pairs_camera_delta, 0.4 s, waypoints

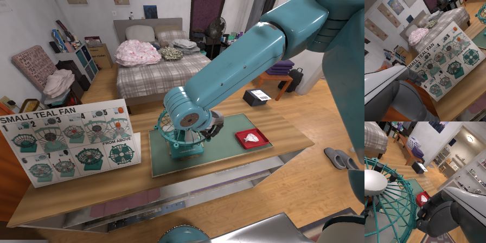R 97 45 439, 8 66 75, 85 -44 30, 5, tips 16 38 124, 24 57 125, 6 58 125. L -467 143 184, 0 70 72, 25 69 -68, 96, tips 15 12 123, 21 -106 124, 4 -106 125. Base. Head -14 46. Camera 549, 0 -70 -72

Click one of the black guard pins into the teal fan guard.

R: position x=+0 y=+3 z=+2 grip=-5 thumb thumb_x=+1 thumb_y=+12 thumb_z=-4 index index_x=-2 index_y=-7 index_z=-3 middle middle_x=+0 middle_y=-6 middle_z=-3 | L: position x=+0 y=+0 z=+0 | base forward=+0 left=+0 turn_left=+0.0
